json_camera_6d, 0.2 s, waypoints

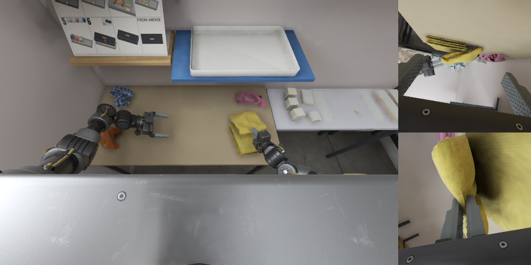R 300 -10 839, -21 -59 78, 10 78 62, 7. L -179 -34 824, 88 12 47, -10 -89 43, 110. Base. Head 0 64. Camera 1617, 0 -44 -90
{"right": {"position": [0.300, -0.010, 0.839], "rotation": [0.973, -0.207, 0.103, 0.100, 0.777, 0.621], "gripper": 0.007}, "left": {"position": [-0.179, -0.034, 0.824], "rotation": [-0.471, 0.428, 0.771, -0.103, -0.895, 0.434], "gripper": 0.110}, "base": [0.000, 0.000, 0.000], "head": [0.001, 1.116]}

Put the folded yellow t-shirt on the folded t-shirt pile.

{"right": {"position": [0.303, 0.005, 0.841], "rotation": [0.973, -0.208, 0.102, 0.101, 0.777, 0.622], "gripper": 0.006}, "left": {"position": [-0.178, -0.034, 0.824], "rotation": [-0.471, 0.428, 0.771, -0.103, -0.895, 0.434], "gripper": 0.110}, "base": [0.000, 0.000, 0.000], "head": [0.001, 1.115]}
